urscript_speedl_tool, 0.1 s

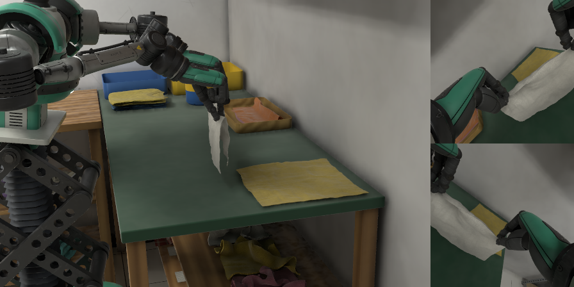R -6 343 1267, 24 97 6, 94 -25 22, 0, tips 14 41 126, 18 53 126, 6 45 63, -10 43 56, -22 42 51. L -13 344 1449, 26 96 -2, -96 26 6, 0, tips 14 -37 123, 21 -45 124, 4 -49 125, -13 -47 122, -28 -49 109. Base. Camera 533, -1 31 95, 100 4 0

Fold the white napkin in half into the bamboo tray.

speedl(in_tool([0.000, 0.000, 0.000, 0.00, 0.00, 0.00]), a=5) # right
rq_move(253) # right
set_thumb([0.000, 0.000, 0.000]) # right
set_index([0.000, 0.000, 0.000]) # right
set_middle([0.000, 0.000, 0.000]) # right
set_ring([0.000, 0.000, 0.000]) # right
set_little([0.000, 0.000, 0.000]) # right
speedl(in_tool([0.003, -0.002, -0.002, 0.00, 0.00, 0.00]), a=5) # left
rq_move(255) # left
set_thumb([0.000, 0.000, 0.000]) # left
set_index([0.000, 0.000, 0.000]) # left
set_middle([0.000, 0.000, 0.000]) # left
set_ring([0.000, 0.000, 0.000]) # left
set_little([0.000, 0.000, 0.000]) # left
set_base([0.001, 0.021, 0.16])
